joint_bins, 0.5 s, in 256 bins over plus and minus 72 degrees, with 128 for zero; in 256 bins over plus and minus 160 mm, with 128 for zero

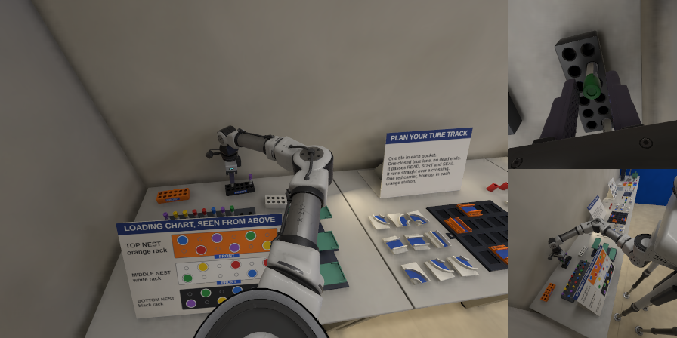R joints 22 96 -104 78 100 -77 127, 819 163 881, -1 1 -100, 96 28 -1, 28. Torso joints 667. Base. Camera 253 8 1465, 74 7 -67, 9 -100 0

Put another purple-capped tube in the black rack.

136 135 133 147 131 125 135 65 129 128 128 128
